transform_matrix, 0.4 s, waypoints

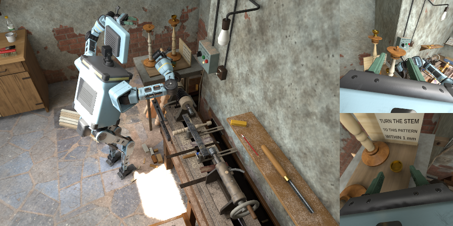R 605 -132 1129, 74 10 -66, 12 -99 -1, 71. L 466 157 1425, 49 -87 -3, -87 -49 -2, 60. Base. Camera -635 -1521 2450, 46 52 -72, 75 -67 -1
right matrix: 0.660 0.125 0.741 0.605 0.079 -0.992 0.097 -0.132 0.747 -0.005 -0.665 1.129; gripper: 0.071
left matrix: -0.001 -0.872 0.489 0.466 -0.030 -0.489 -0.872 0.157 1.000 -0.016 -0.026 1.425; gripper: 0.060
base: 0.000 0.000 0.000

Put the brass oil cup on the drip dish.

right matrix: 0.660 0.125 0.741 0.654 0.079 -0.992 0.097 -0.127 0.747 -0.005 -0.665 1.080
